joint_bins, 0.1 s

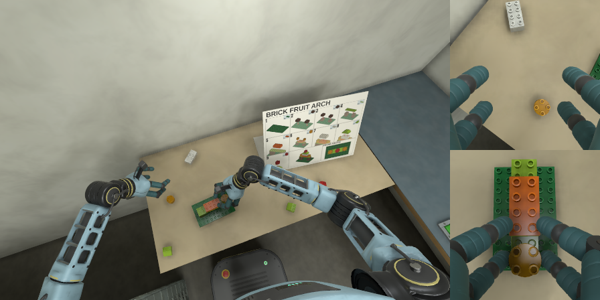R joints 38 18 -58 92 -116 75 -137, 415 55 867, -10 52 -85, 98 19 0, 20, tips 19 -18 131, 19 18 131, -19 21 132, -19 -22 132. L joints 29 65 -35 103 -97 60 -118, 522 272 950, 37 -44 -82, -77 -64 0, 64, tips 19 40 131, 19 -40 131, -19 -40 131, -19 40 131. Torso joints 747. Base. Camera 205 72 1708, 44 -8 -89, -24 -97 -3

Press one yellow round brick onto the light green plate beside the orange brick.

128 128 128 128 128 128 128 45 128 128 128 128 128 128 128 127 127 128 129 128 128 128 128 128 128 128 128 146 128 128 128 128 128 128 128 128 128 128 128 128 128 128 128 128
